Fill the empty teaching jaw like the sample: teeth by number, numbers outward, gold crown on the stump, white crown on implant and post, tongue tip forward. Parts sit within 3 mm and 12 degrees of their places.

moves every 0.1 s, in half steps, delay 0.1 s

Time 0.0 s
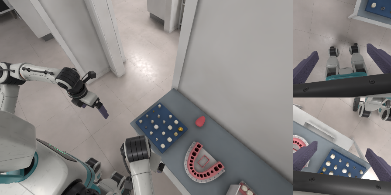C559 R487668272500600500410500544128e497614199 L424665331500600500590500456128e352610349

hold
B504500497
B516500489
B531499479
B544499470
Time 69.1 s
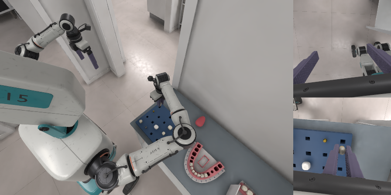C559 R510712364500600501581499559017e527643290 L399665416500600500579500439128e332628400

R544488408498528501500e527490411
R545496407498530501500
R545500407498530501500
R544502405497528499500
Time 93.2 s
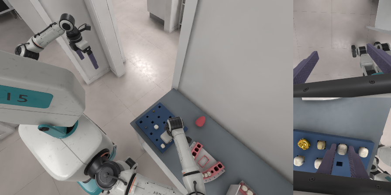C559 R521725309499600500425500434031e531651235 L399665416500600500579500439128e332628401

hold
hold
hold
hold
R500476500
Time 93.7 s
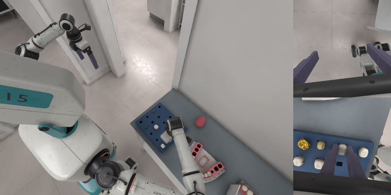C559 R521725309499600500425500434023e531651235 L399665416500600500579500439128e332628401

R502450499500498500500
R507436496500488500500
R515434489500476500500
R534448475500468500500
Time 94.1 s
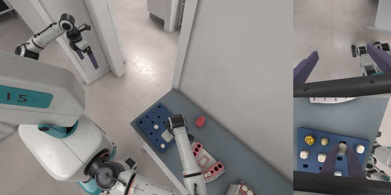C559 R522714309500600501429500429023e531649234 L399665416500600500579500439128e332628401

R555466463497464499500
R565482457497464499500
R567494456500464500500
R566500455502462499500
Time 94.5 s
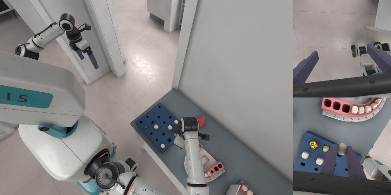C559 R534707301499600500451499413023e528648228 L399665416500600500579500439128e332628401

R568502454501462497500
R569500455499464498500
R569500455499464498500
R567500456499462498500
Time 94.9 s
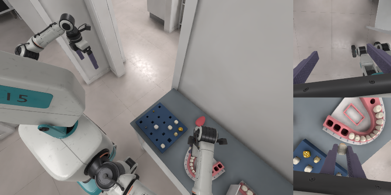C559 R549707291499600500477500403023e525650221 L399665416500600500579500439128e332628400

R566500455499462498500
R568500454501462497500
R569500455501464497500
R565502457499464498500
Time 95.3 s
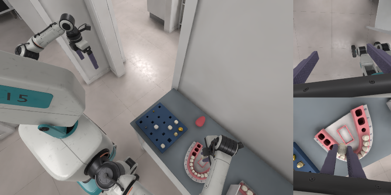C559 R564707280499600500505500400023e524650218 L399665416500600500579500439128e332628400

R564504458499462498500
R557506462501462497500
R547508470501462497500
R534512478499462498500
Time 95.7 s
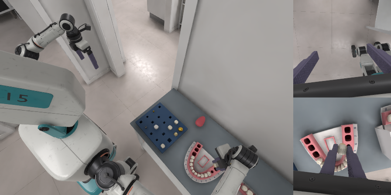C559 R577708272500600500533500406023e524650219 L399665416500600500579500439128e332628400

R521514488500466500500
R510510494500480500500
hold
hold
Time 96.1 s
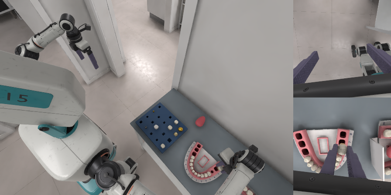C559 R581710269500600500551500414023e525650220 L399665416500600500579500439128e332628400

hold
R497516499
R496534500
R497540499
